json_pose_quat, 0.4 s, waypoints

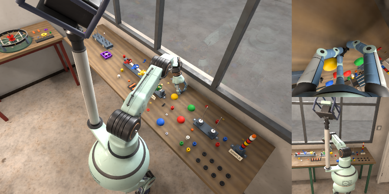R 606 142 11, 1 -40 -92, -1 -92 40, 21, tips 0 0 141, 25 12 146, -24 12 146. Base. Camera -202 -365 1021, 42 49 -76, 76 -65 0
{"arm": {"position": [0.606, 0.142, 0.011], "rotation": [0.205, 0.979, -0.004, 0.006], "gripper": 0.021, "thumb": [0.000, 0.000, 0.141], "index": [0.025, 0.012, 0.146], "middle": [-0.024, 0.012, 0.146]}, "base": [0.000, 0.000, 0.000]}

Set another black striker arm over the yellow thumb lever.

{"arm": {"position": [0.606, 0.142, 0.009], "gripper": 0.018, "thumb": [0.000, 0.000, 0.142], "index": [0.023, 0.012, 0.145], "middle": [-0.022, 0.012, 0.145]}}
